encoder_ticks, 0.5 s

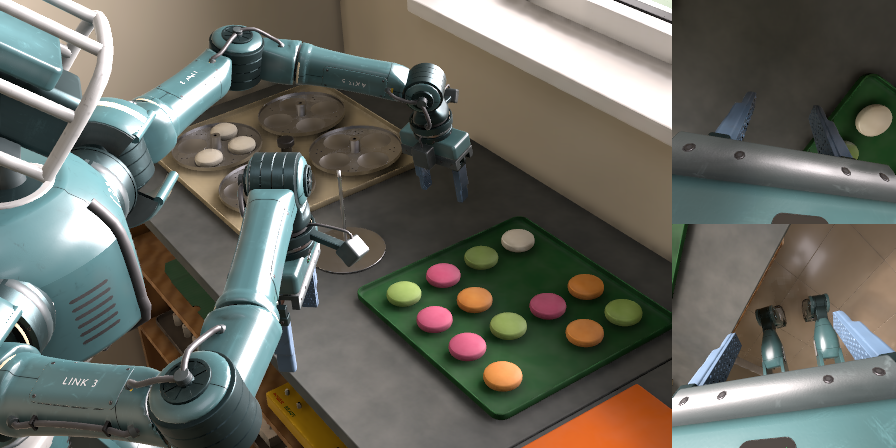R joints 99 16 -78 107 -77 101 -87, 352 0 994, 0 0 -100, 0 -100 0, 110. L joints 99 76 -113 75 -94 72 62, 453 589 826, 9 16 -98, 88 -48 0, 64. Torso joints 313. Base. Camera 668 -983 1824, -21 81 -55, 98 19 -9
3178,2229,1158,3263,1171,3196,1060,110,3175,2913,766,2902,983,2865,2751,64,313,0,0,2048

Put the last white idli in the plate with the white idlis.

3178,2229,1158,3263,1171,3195,1060,110,3093,2676,809,2670,1065,2842,2649,64,313,0,0,2048
